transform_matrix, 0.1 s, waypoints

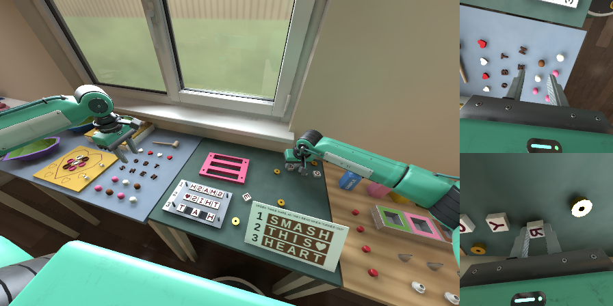R 689 -160 22, 26 5 -96, -19 98 0, 27. L 447 469 191, 1 0 -100, -100 8 -1, 40. Base. Camera 136 20 583, 71 16 -69, 22 -97 0
right matrix: -0.946 -0.187 0.265 0.689 -0.180 0.982 0.049 -0.160 -0.269 -0.001 -0.963 0.022; gripper: 0.027
left matrix: -0.083 -0.997 0.008 0.447 -0.997 0.083 -0.001 0.469 0.001 -0.008 -1.000 0.191; gripper: 0.040
base: 0.000 0.000 0.000

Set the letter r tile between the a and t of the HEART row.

right matrix: -0.945 -0.189 0.268 0.689 -0.182 0.982 0.051 -0.159 -0.272 -0.001 -0.962 0.034; gripper: 0.017
left matrix: -0.082 -0.997 0.011 0.446 -0.997 0.082 0.005 0.468 -0.005 -0.010 -1.000 0.191
